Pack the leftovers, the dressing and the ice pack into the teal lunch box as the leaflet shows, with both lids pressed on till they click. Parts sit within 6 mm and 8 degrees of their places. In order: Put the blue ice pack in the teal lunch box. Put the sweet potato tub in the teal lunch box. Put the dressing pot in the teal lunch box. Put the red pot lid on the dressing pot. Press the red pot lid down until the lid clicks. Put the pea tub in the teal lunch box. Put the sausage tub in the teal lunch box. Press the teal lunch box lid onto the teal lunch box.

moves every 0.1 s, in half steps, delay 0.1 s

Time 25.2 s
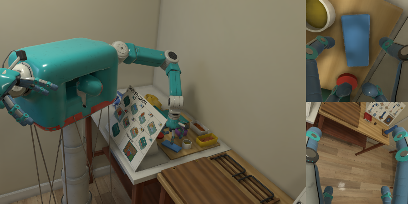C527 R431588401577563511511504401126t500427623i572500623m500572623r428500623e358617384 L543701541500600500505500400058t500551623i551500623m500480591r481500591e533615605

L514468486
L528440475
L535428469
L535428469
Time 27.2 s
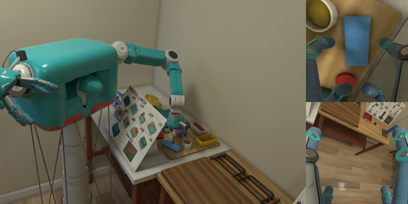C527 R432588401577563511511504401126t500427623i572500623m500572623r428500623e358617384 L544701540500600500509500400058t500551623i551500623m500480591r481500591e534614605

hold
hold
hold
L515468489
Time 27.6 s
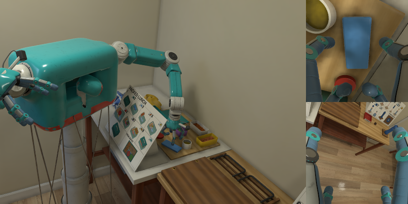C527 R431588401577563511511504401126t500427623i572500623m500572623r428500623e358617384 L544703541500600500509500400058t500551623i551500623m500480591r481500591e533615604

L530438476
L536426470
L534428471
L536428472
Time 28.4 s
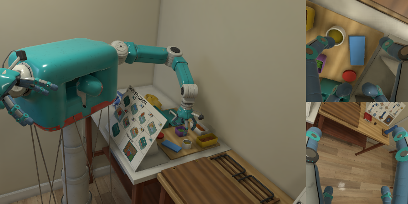C527 R431588401577563511511504401126t500427623i572500623m500572623r428500623e358617384 L556680531500600500509500400058t500551623i551500623m500480591r481500591e537607599

hold
hold
L475520518
L454546537500498500500
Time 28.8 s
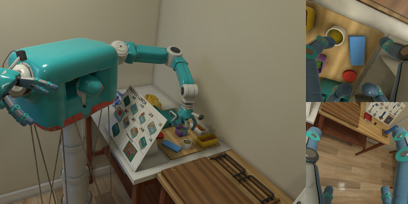C527 R431588401577563511511504401126t500427623i572500623m500572623r428500623e358617384 L555680531500600500509500400058t500551623i551500623m500480591r481500591e537607599

L444570546
L447582543
L468576526
L488558508e498524495
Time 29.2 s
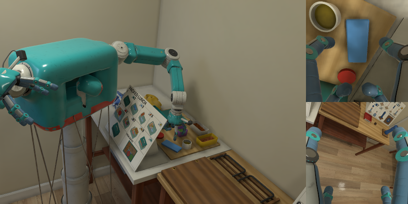C527 R431588401577563511511504401126t500427623i572500623m500572623r428500623e358617384 L544696540500600500510500401058t500551623i551500623m500480591r481500591e534611605

L497530501e503510488
Le500506496
hold
hold
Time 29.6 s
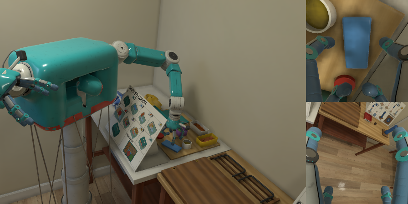C527 R431588401577563511511504401126t500427623i572500623m500572623r428500623e358617384 L544702541500600500510500401058t500551623i551500623m500480591r481500591e533615604

L516470487
L532440474
L536426470
L533428473
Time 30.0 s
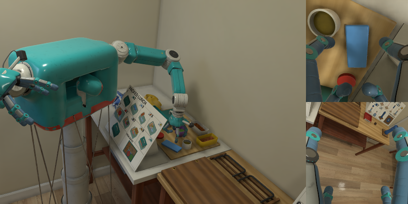C527 R431588401577563511511504401126t500427623i572500623m500572623r428500623e358617384 L548694537500600500510500401058t500551623i551500623m500480591r481500591e535613603

L535428473
L535434473
L520458482
L505484493
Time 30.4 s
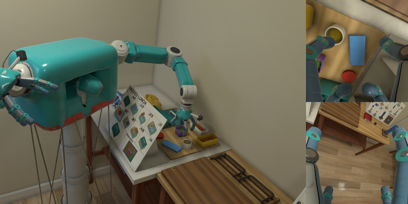C527 R431588401577563511511504401126t500427623i572500623m500572623r428500623e358617384 L556680531500600500510500401058t500551623i551500623m500480591r481500591e537606599

hold
hold
L476520520501500498500
L453546539
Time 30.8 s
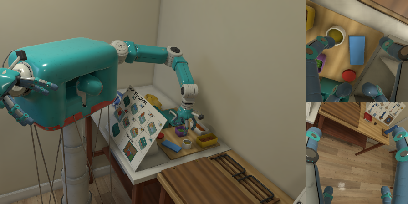C527 R431588401577563511511504401126t500427623i572500623m500572623r428500623e358617384 L555680531500600500510500401058t500551623i551500623m500480591r481500591e537606599

L446572547
L449586544
L468576526
L488556508
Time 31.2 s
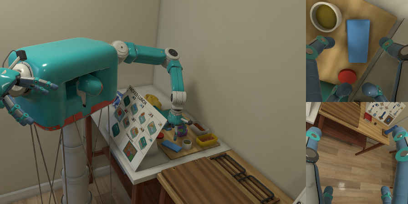C527 R431588401577563511511504401126t500427623i572500623m500572623r428500623e358617384 L545697541500600500510500401058t500551623i551500623m500480591r481500591e534611605

L497530501
hold
hold
hold
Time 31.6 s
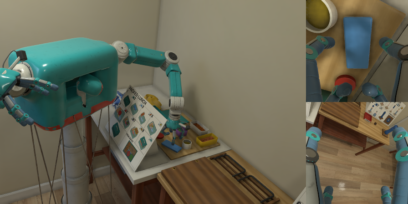C527 R431588401577563511511504401126t500427623i572500623m500572623r428500623e358617384 L544702541500600500510500401058t500551623i551500623m500480591r481500591e533616605

L516468487
L530440474e514472482
L536428470e516462483
L536428472
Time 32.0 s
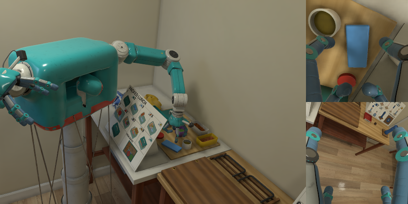C527 R431588401577563511511504401126t500427623i572500623m500572623r428500623e358617384 L548694537500600500510500401058t500551623i551500623m500480591r481500591e534613603

L536428472
L532432474
L518458484
L505484493
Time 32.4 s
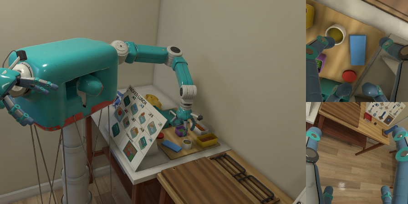C527 R431588401577563511511504401126t500427623i572500623m500572623r428500623e358617384 L556680531501600500510500401058t500551623i551500623m500480591r481500591e537606599

hold
hold
L476520520
L454546537
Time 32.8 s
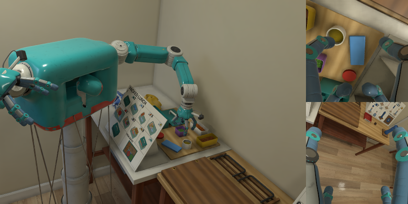C527 R431588401577563511511504401126t500427623i572500623m500572623r428500623e358617384 L554681532500600500510500401058t500551623i551500623m500480591r481500591e537606600

L446572547500502500500
L449586544
L468578526
L488556508
